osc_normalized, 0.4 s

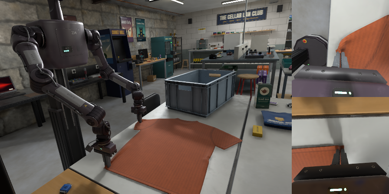R 500 -192 15, 0 0 -100, -100 -3 0, 4. L 374 302 15, 0 0 -100, 100 3 0, 3. Base. Camera 1090 -703 589, -51 80 -30, 85 52 -8

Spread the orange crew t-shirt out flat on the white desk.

[-0.009, 0.003, 0.011, 0.000, 0.000, 0.000, 0.97, -0.009, 0.002, 0.013, 0.000, 0.000, 0.000, 0.99, 0.000, 0.000, 0.000]
